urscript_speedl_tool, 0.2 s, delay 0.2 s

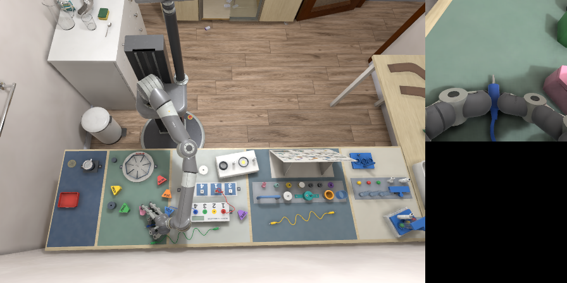R -336 1489 -22, -77 63 -7, -22 -17 96, 5, tips 0 -17 158, 30 122 159, 0 12 160, -30 122 159. Base. Camera 2279, 3 94 33, 100 -3 0

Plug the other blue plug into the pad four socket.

speedl(in_tool([0.043, 0.008, -0.035, 0.00, 0.00, 0.00]), a=5)
rq_move(255)
set_thumb([0.000, 0.005, -0.002])
set_index([0.000, -0.025, 0.017])
set_middle([0.000, 0.000, 0.006])
set_ring([0.000, -0.027, 0.018])
set_base([0.000, 0.000, 0.00])
